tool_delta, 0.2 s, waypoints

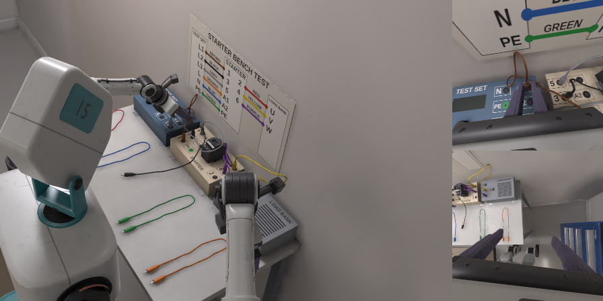R 115 904 669, 10 96 26, 39 20 -90, 128. L -30 1214 1473, 55 75 38, 57 0 -82, 19. Base. Camera 1309, 7 68 73, 100 -10 0

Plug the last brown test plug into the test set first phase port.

R500500500 L500500499500500500509 B500500500
